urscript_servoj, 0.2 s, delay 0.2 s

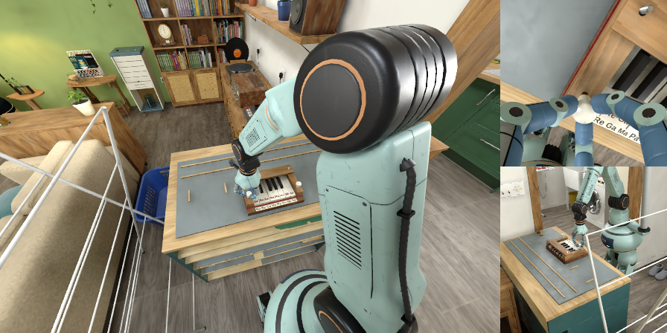R joints -15 20 120 -2 36 106, 403 107 102, 1 0 -100, 1 -100 0, 15, tips 0 -14 145, 13 8 145, -14 9 145. Torso joints 317. Base. Head -14 49. Camera 44 191 687, 64 -16 -75, -25 -97 0
servoj([-0.2610, 0.3530, 2.0877, -0.0432, 0.6224, 1.8560])
rq_move(228)
set_thumb([0.000, -0.014, 0.145])
set_index([0.013, 0.008, 0.145])
set_middle([-0.014, 0.009, 0.145])
set_torso([0.317])
set_base([0.000, 0.000, 0.0000])
set_head([-0.2495, 0.8510])

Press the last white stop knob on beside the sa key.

servoj([-0.2586, 0.3688, 2.0946, -0.0440, 0.5993, 1.8548])
rq_move(196)
set_thumb([0.000, 0.017, 0.122])
set_index([-0.026, -0.013, 0.107])
set_middle([0.024, -0.014, 0.107])
